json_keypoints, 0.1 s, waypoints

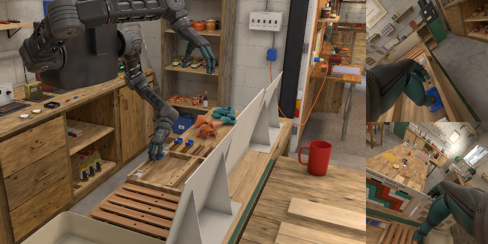R 592 10 591, 0 0 -100, 100 0 0, 96, tips 15 -12 123, 21 106 124, 4 106 125, -13 107 122. L 242 200 68, 2 -9 -100, -21 97 -10, 48, tips 17 -16 124, 24 -78 125, 6 -79 125, -10 -40 66. Base. Camera 1283 -1053 866, -54 76 -35, 81 58 2
{"right": {"points": [592.2, 9.9, 710.8, 534.3, 10.0, 590.8, 650.3, 10.0, 590.9], "thumb": [14.9, -12.0, 123.1], "index": [21.1, 105.6, 124.2], "middle": [3.9, 106.3, 125.3], "ring": [-12.5, 106.7, 121.6]}, "left": {"points": [238.9, 210.6, 187.9, 234.6, 232.7, 65.2, 249.0, 166.5, 71.7], "thumb": [16.8, -15.6, 124.1], "index": [23.9, -78.5, 125.2], "middle": [5.9, -78.8, 125.4], "ring": [-9.8, -40.2, 65.8]}, "base": [0.0, 0.0, 0.000]}

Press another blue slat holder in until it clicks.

{"right": {"points": [592.1, 9.2, 710.0, 534.1, 9.2, 590.0, 650.1, 9.2, 590.0]}, "left": {"points": [238.0, 210.2, 175.3, 232.8, 232.8, 52.5, 246.9, 165.2, 59.1], "thumb": [13.7, -14.4, 124.3], "index": [23.9, -78.0, 125.1], "middle": [5.8, -78.7, 125.4], "ring": [-9.8, -40.2, 65.9]}}
